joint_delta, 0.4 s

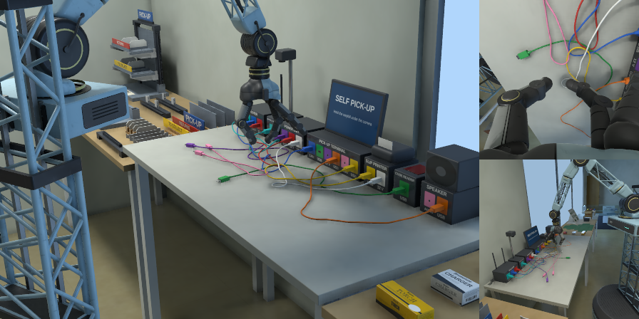R joints 12 43 -10 112 9 27 13, 611 -214 133, -5 -2 -100, 76 -65 -3, 25, tips 0 -25 175, 30 125 157, 0 23 178, -30 124 157. Torso joints 634. Base. Camera -932 -1194 705, 78 53 -33, 55 -83 -4

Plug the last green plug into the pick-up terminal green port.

R406500440582672451792499t500499499i500500500m500499499r500499500 B500500500
